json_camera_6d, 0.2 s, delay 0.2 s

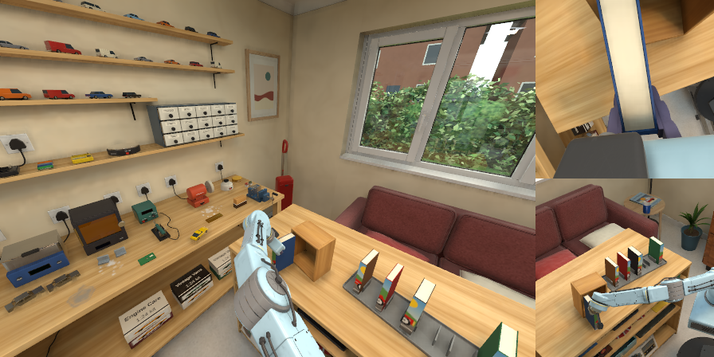R 35 301 846, 41 68 61, 57 34 -75, 27. Base. Camera 760, 0 -91 -41
{"arm": {"position": [0.035, 0.301, 0.846], "rotation": [0.713, -0.655, 0.252, 0.573, 0.336, -0.748], "gripper": 0.027}, "base": [0.000, 0.000, 0.000]}

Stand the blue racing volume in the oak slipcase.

{"arm": {"position": [0.060, 0.292, 0.861], "rotation": [0.711, -0.658, 0.249, 0.573, 0.336, -0.748], "gripper": 0.000}, "base": [0.000, 0.000, 0.000]}
